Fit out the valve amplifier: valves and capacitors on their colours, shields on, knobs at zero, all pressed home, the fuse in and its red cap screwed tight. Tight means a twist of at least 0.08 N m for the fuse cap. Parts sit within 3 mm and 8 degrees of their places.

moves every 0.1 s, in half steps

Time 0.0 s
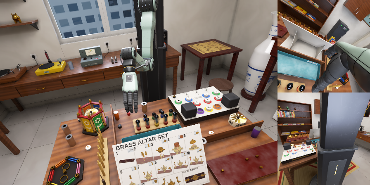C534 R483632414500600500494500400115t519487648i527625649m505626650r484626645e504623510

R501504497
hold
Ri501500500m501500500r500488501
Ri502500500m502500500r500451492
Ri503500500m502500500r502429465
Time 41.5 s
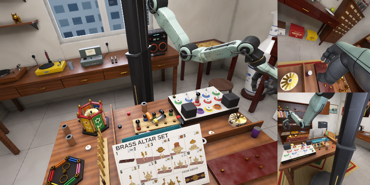C534 R651629413500600500590500455048t519523648i531590650m508590650r487548580e576599487

R503544496e492548506
R503554496e492552506
R504554498e492552506
R502548499e492550506
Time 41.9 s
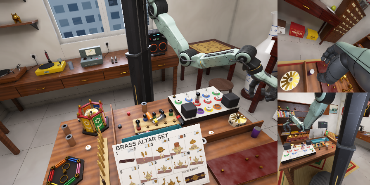C534 R651640412500600500590500455048t519523648i531590650m508590650r487548580e575608487

R502542499e494548506
R503542496e494548506
R503544496e494548506
R504542498e494548506
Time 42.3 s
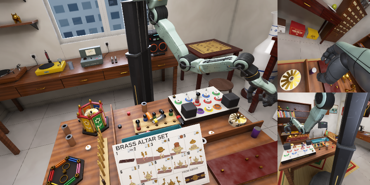C534 R651649412500600500590500455048t519523648i531590650m508590650r487548580e575617487

R502544499e494548506
R502542499e494548506
R503542496e494548506
R503544496e494548506
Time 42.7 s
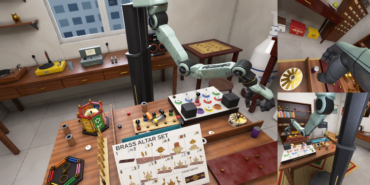C534 R651657412500600500590500455048t519523648i531590650m508590650r487548580e575626487

R502546499e494548506
R502544499e494548506
R504544498e494548506
R504544498e496548505
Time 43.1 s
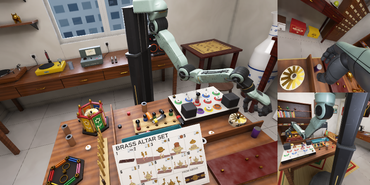C534 R651667412500600500590500455048t519523648i531590650m508590650r487548580e575635487

R504544498e494548506
R501542497e493546504
R501540497e493546504
R502536499e495546503
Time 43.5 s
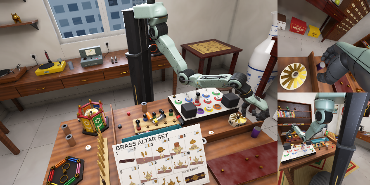C534 R650676412500600500590500455048t519523648i531590650m508590650r487548580e575644487

R504526498e496538502
R504514498e496522502
hold
hold
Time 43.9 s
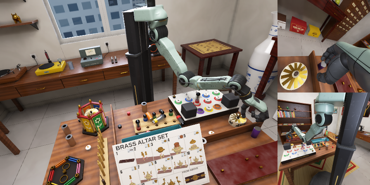C534 R651678412500600500590500455048t519523648i531590650m508590650r487548580e575648487

hold
hold
R503498494500498500500
R508490489500494500500
R516486478500486500500
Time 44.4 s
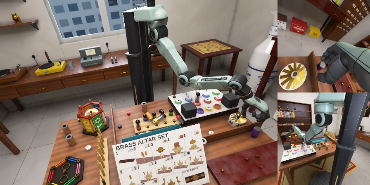C534 R651676411500600500590500457048t519523648i531590650m508590650r487548580e576647485

R524490469500478500500
R530496462500476500500
R529504460500474500500
R523504467500478500500
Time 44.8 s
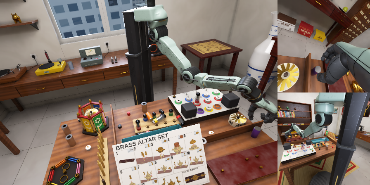C534 R657674404500600500597500475048t519523648i531590650m508590650r487548580e581633476

R516504475500486500500
R510504485499492498500
R507504492
hold
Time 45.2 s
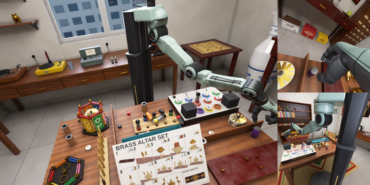C534 R659674401500600500598500482048t519523648i531590650m508590650r487548580e582626472

hold
R504512498
R504522498
R504536500
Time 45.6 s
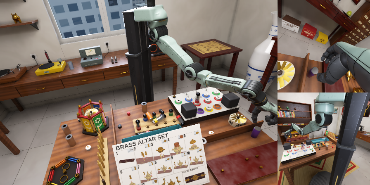C534 R659676401500600500598500482048t519523648i531590650m508590650r487548580e582627472

R505544502
R505540502
R504526498
R503514496
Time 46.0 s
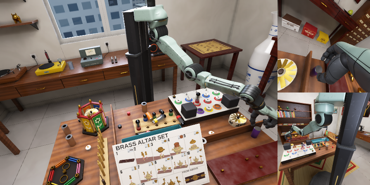C534 R659683402500600500598500482048t519523648i531590650m508590650r487548580e582628473

hold
hold
R503512496t500501500i500498500m500499500
R501524497t500500501i500499500m501500500
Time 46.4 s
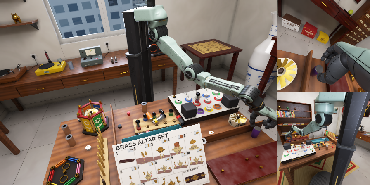C534 R659685402500600500598500482047t519523648i531589650m508589650r487548580e582628473

R503538496499500503500t501509499i500496499m500496499r500500499
R504548495t500501500i500499500m500499500r500500501
R505544497500500500500t500502500r500500501
R504532495t501512498i499494499m500494499r500500498
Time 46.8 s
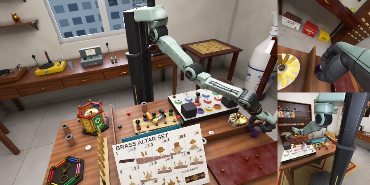C534 R659693403500600500598500482043t519526648i531587650m508588650r487548580e582628473

R503516494t500500501i500499500m500499500r500500499
R502508495t500505500i500497500m500497500
Rt499493501i501503501m500502501r500500501
R504506495
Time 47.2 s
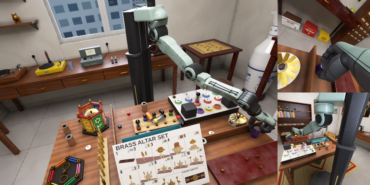C534 R658694402500600500598500482037t519529649i531585650m508585650r487548579e582628473

hold
hold
hold
R506504494
hold
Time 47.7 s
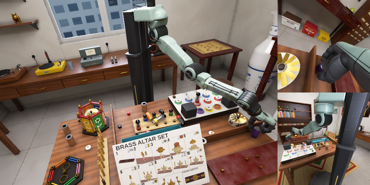C534 R659694402500600500598500482041t519526649i531586650m508586650r487548579e582628473

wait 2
R503506494t500504500i500496500m500497500
Rt500506500i500495500m500495500
Ri500495500m500495500
Rt500505500i500495500m500495500
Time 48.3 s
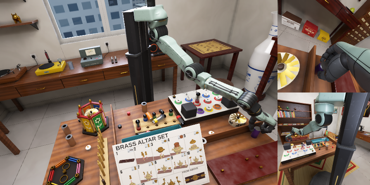C534 R659694402500600500598500482032t519531649i531582650m508582650r487548579e582627473

Rt500504500i500495500m500495500
Rt500499500i500495500m500495500
Rt501507498i499497499m500498499
Rt502520494i498492497m500493496r500501497
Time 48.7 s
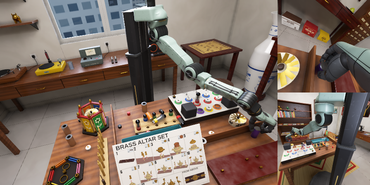C534 R659694402500600500598500482029t519530649i531578650m508578650r487548579e582627473

Rt504533489i498488495m499489494r500500496
Rt504533489i498485495m499486494
R504498495t503531489i498484495r500500497
R504484495r500500497
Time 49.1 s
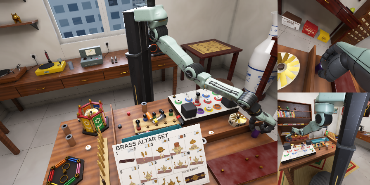C534 R659693402500600500598500482026t520534648i531579650m507578649r487548575e582627473

R506460499r500500497
R506434503500502500500r500501497
R508418511500506500500r500501497
R512418523501508502500
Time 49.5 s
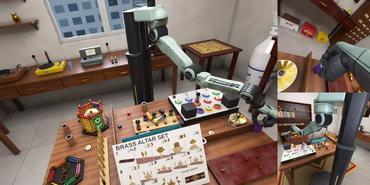C534 R659679404500600499598500479026t520534648i531579650m507579649r487549571e582631475

R521436539501512502500r500501497
R529464559503520501500
R533494575503524501500
R537520582500526500500r500501498
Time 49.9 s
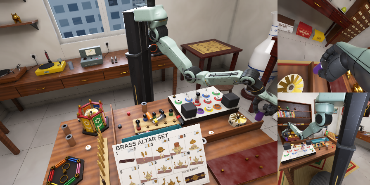C534 R664669414500600500595500468026t520534648i531579650m507579649r487550569e584640484

R537538582500526500500
R535546579501526502500
R534550577501526502500
R534552577500526500500
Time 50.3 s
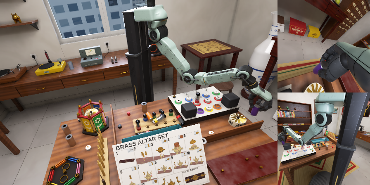C534 R672678435500600500585500447026t520534648i531579650m507579649r487551567e585651500

R534552577500524500500
R532550573500524500500
R526542561500520500500t502530489
R519530540500512500500
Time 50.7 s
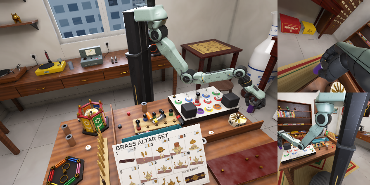C534 R678688451500600500574500433026t520534648i531579650m507579649r487551567e585658512

R513516520500506500500
hold
R503506501
R502504499
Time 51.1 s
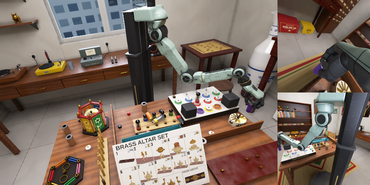C534 R679690454500600500572500431026t519534648i531579650m507579649r487551567e586658514

hold
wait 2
R500502500
hold
R501504502500502500500
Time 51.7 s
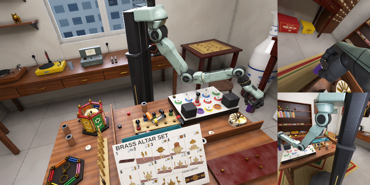C534 R679690454500600500572500431026t519534648i531579650m507579649r487551567e585659514

hold
hold
R503500496
R503494496
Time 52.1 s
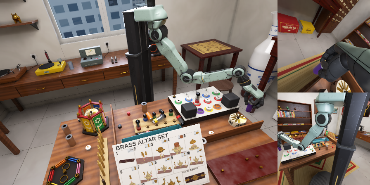C534 R679690454500600500572500430026t519534648i531579650m507579649r487551567e585659514

R502486499e495488503
R502474499e493472504
R502462499e495462503
R502454499t502529490e496462502
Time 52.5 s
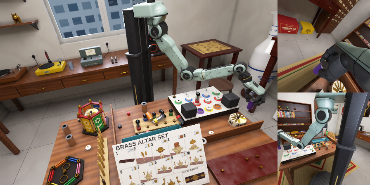C534 R679682454500600500572500430026t519534648i531579650m507579649r487551567e586652514

R504454498e496462502
R504458498e495464503
R502462499e495466503
R502466499e493468504
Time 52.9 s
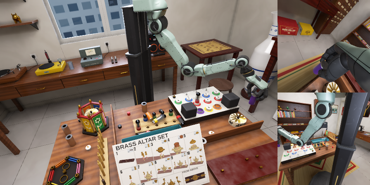C534 R679671454500600499572500430026t519534648i531579650m507579649r487551567e586643514

R502468499e493468504
R502466499e493466504
R501462497e493464504
R501460497e493464504
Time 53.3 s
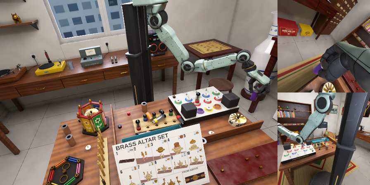C534 R679663454500600500572500430026t519534648i531579650m507579649r487551567e586634514

R502462499e493464504
R504464498e493464504
R504464498e493464504
R504468498e491466505
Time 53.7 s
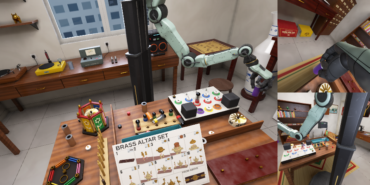C534 R679653454500600500572500430026t519534648i531579650m507579649r487551567e586624514

R502478499e489472506
R502492499
hold
hold
